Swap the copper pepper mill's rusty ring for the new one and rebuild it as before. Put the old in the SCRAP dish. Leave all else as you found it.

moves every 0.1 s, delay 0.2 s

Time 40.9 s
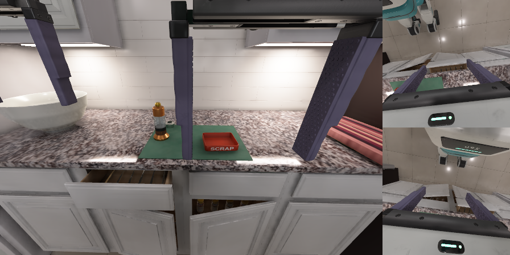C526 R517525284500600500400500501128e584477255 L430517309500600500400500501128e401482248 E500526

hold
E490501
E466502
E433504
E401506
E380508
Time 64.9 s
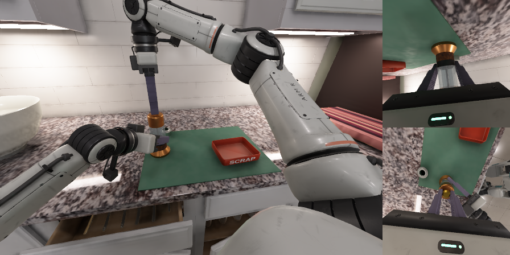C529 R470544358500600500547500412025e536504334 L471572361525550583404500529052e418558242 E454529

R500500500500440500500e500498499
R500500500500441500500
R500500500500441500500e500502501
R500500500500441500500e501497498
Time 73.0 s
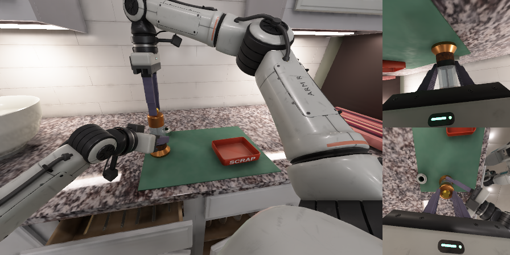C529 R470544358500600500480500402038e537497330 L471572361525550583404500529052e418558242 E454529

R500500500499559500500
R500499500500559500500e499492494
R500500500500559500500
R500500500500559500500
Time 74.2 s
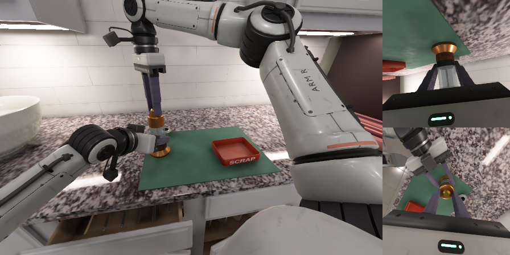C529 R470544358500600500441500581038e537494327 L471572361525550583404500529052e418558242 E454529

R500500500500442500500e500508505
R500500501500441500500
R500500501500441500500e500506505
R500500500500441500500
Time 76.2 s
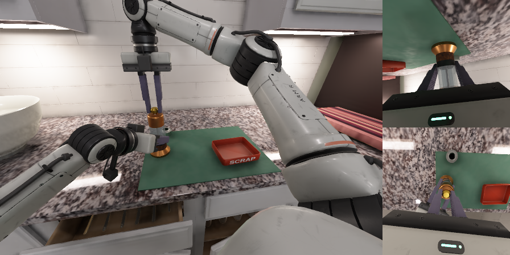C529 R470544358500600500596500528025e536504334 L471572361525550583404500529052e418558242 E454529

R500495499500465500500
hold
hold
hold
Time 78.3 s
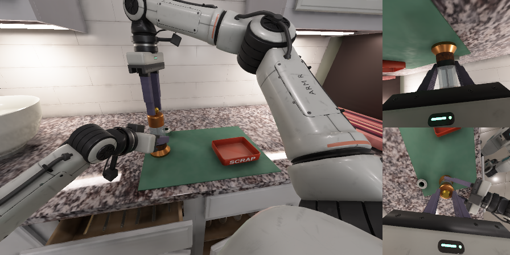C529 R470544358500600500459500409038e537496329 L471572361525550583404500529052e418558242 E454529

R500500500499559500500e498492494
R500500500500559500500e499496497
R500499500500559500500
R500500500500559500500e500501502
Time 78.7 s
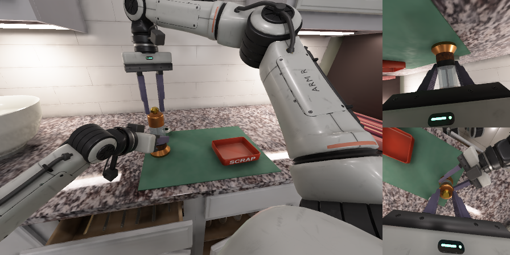C529 R470544358500600500403500475038e537494327 L471572361525550583404500529052e418558242 E454529

R500500500500559500500
R500501500500559500500
R500500500500555500462e499500500
R500499500500536500500
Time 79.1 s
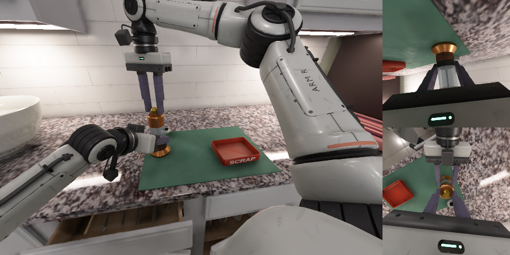C529 R470544358500600500426500568038e537493327 L471572361525550583404500529052e418558242 E454529

R500500500500511500500
R500500500500479500500
R500500500500453500500
R500500500500442500500e501506505
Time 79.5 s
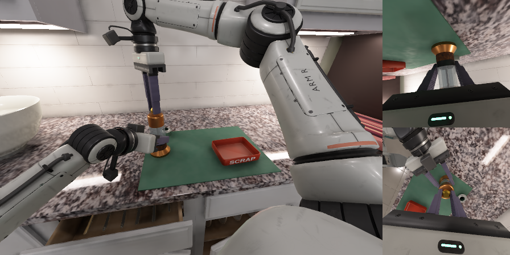C529 R470544358500600500432500573026e537494328 L471572361525550583404500529052e418558242 E454529

R500500500500441500500
R500500500500441500500
R500500500500441500500e500506504
R500500500500440500500
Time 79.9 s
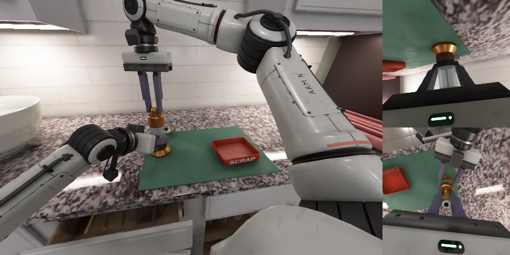C529 R470544358500600500400500494026e537498330 L471572361525550583404500529052e418558242 E454529

R500500500500440500500
R500500500500441500500e500506504
R500500500500441500500
R500500500500441500500e499505503
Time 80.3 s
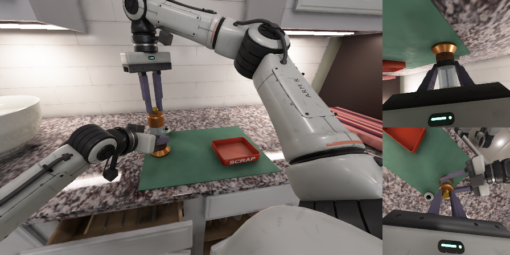C529 R470544358500600500443500418026e537500332 L471572361525550583404500529052e418558242 E454529

R500500500500441500500
R500500499500440500500e499505503
R500500499499440500500
R500500499500441500500e498504503
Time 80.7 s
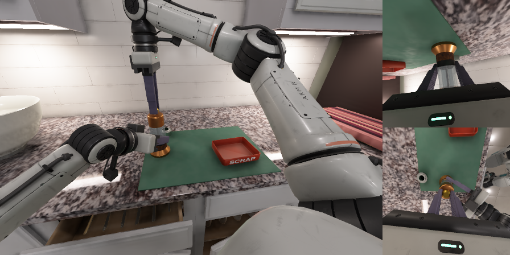C529 R470544358500600500539500408026e536503334 L471572361525550583404500529052e418558242 E454529

R500500499500441500500e500501501
R500500499499440500500e500498499
R500500500500440500500
R500500500500441500500e499503501
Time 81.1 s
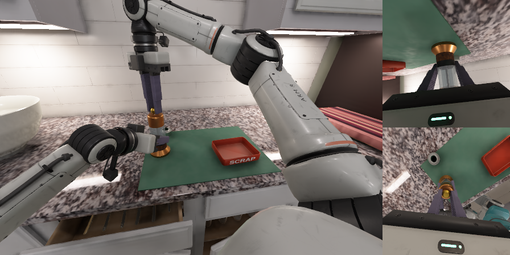C529 R470544358500600500592500462026e536504334 L471572361525550583404500529052e418558242 E454529

R500499500500441500500e500498498
R500497500500441500500e500496498
R500495499500445500500
R500497500500465500500
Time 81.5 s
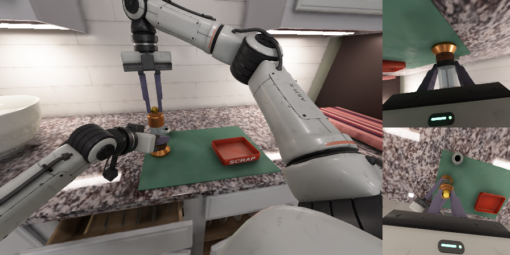C529 R470543358500600500588500548026e536503334 L471572361525550583404500529052e418558242 E454529

hold
R500500500499498500500
hold
hold
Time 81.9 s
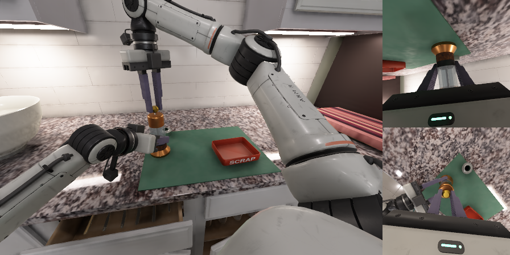C529 R470542358500600500569500573026e535504334 L471572361525550583404500529052e418558242 E454529

R500493500
R501486500501502500500
R508482499501512500500e504490494
R518483498500523500500e515485493
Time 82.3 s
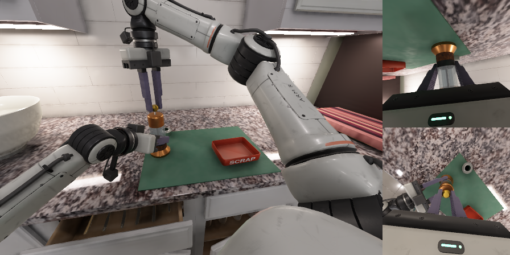C529 R470540358500600500570500572026e534503334 L471572361525550583404500529052e418558242 E454529

R528490498500536500500e529482491
R532500497500545500500e537488494
R531510497499549500500e537498499
R527517497499550500500e533504501
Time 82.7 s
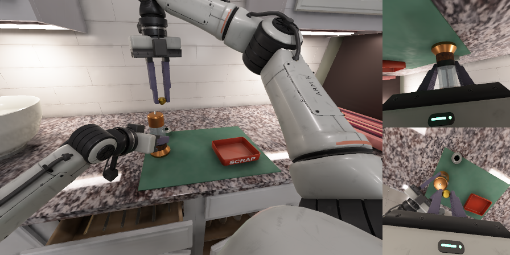C529 R481535357500600501596500529026e545497331 L471572361525550583404500530052e418558242 E454529

R523523497499550499500e529506501
R520526498500550499500e526510503
R517530498500550500500e524513504
R515533499500550500500e522513503
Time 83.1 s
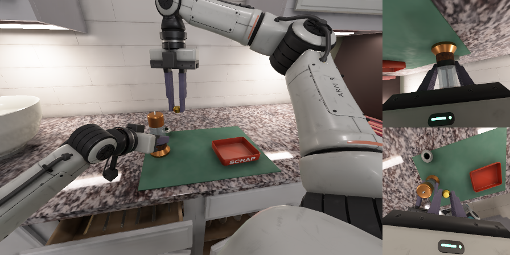C529 R492547356500600500585500448026e559500332 L471572361525550583404500530052e418558242 E454529

R515534499499550500500e520512502
R515534498499550500500e519517504
R515534498500550500500e519521505
R514534499500550499500e517522505
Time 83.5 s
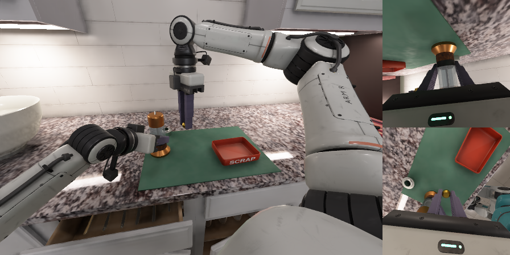C529 R498560355500600500535500406026e569506333 L471572361525550583404500530052e418558242 E454529

R514535499499549499500e516525505
R513534499500545500500e515525504
R509531499500531500500e512521503
R504526499500517500500e507517503
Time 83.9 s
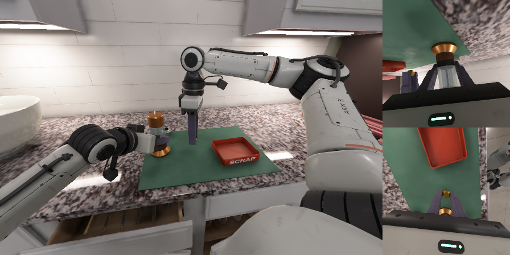C529 R504575355500600500465500406026e576517335 L471572361525550583404500529052e418558242 E454529

R502520499500507500500
R501513500
R500506500
hold
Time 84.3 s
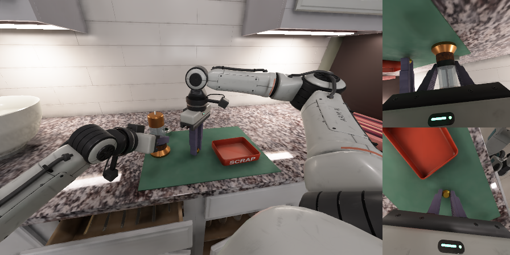C529 R505584354500600500451500413026e578522336 L471572361525550583404500529052e418558242 E454529

hold
R500501500500500500525
hold
hold
hold
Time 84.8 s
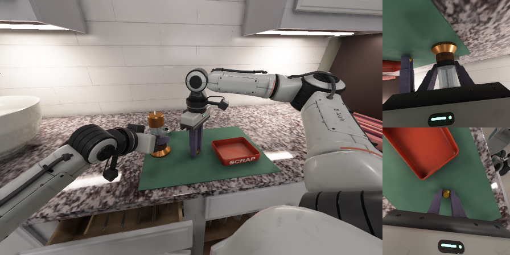C529 R505585354500600500451500413045e578523336 L471572361525550583404500529052e418558242 E454529

hold
hold
R500498500 L500497500
R500494500 L500492500
R500490500 L500483500
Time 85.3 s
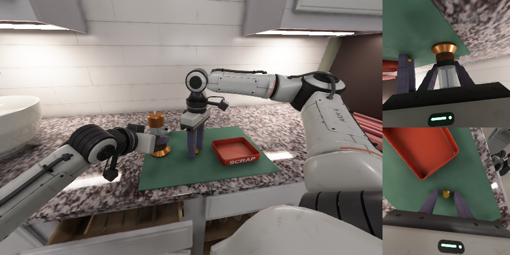C529 R505585354500600500451500413051e578523336 L471572361525550583404500529052e418558242 E454529

R500487500 L501475499
R500486500 L501470499
R500486500 L500464500
R500487500 L500462500
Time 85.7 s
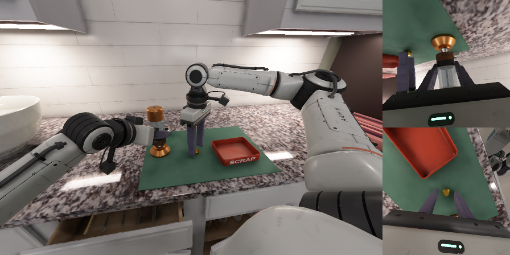C529 R505580354500600500451500413051e578521335 L471563360525550583404500529052e418553243 E454529

R500489499 L500461500
R500493499 L500461500e503475504
R500497500e499499500 L500462500e504475503
Re499498499 L501468500e504480503
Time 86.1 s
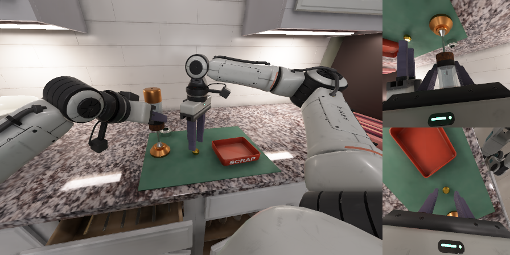C529 R505575354500600500451500413051e577520335 L471547361525551582404500529052e420543245 E454529

L500478500
L499487500
L500494500
hold
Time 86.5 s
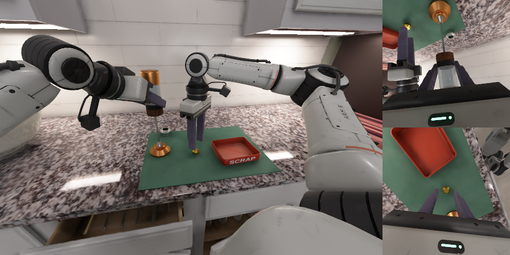C529 R505575354500600500451500413051e577519335 L471536361525550583404500529052e422536246 E454529

R500500500
L500499499
L500503499
L499509500
L499519500
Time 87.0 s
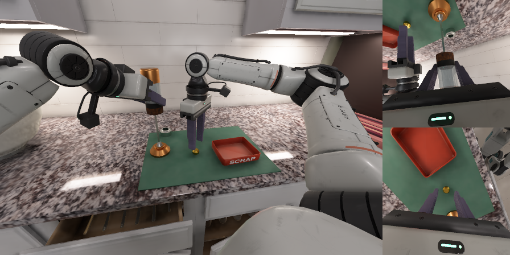C529 R505575354500600500451500413051e577519335 L471536361525550583404500529052e421537246 E454529

L500529499
L500534499
L500534500
L500531500
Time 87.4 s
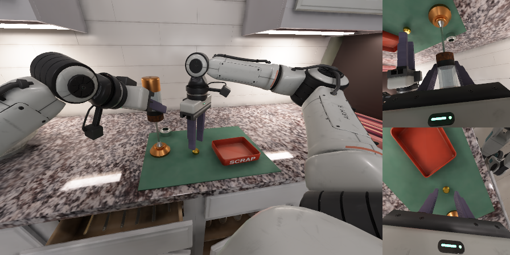C529 R505575354500600500451500413051e577519335 L471546361525550583404500529052e419544245 E454529

L500527500
L500523499
L500520499e497510496
L500517499e498506498
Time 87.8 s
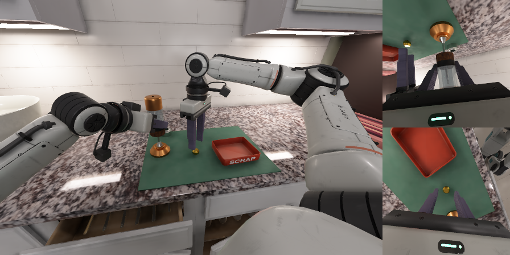C529 R505575354500600500451500413051e577519335 L471560361525550583404500529052e418552244 E454529

L501514500
L500513500
L500512499
L500510499
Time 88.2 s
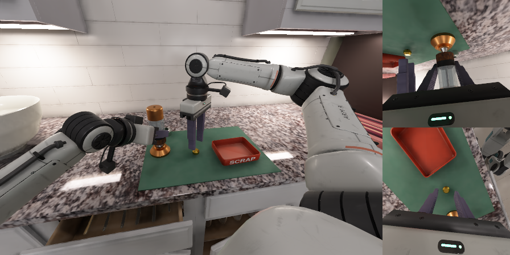C529 R505575354500600500451500413051e577519335 L471567361525550583404500530052e418556243 E454529

L500508499
L500506500
hold
hold
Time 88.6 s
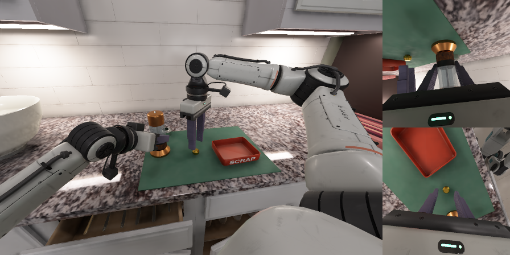C529 R505575354500600500451500413051e577519335 L471572361525550583404500529052e418558242 E454529

hold
L500500500500500500511
hold
hold
hold
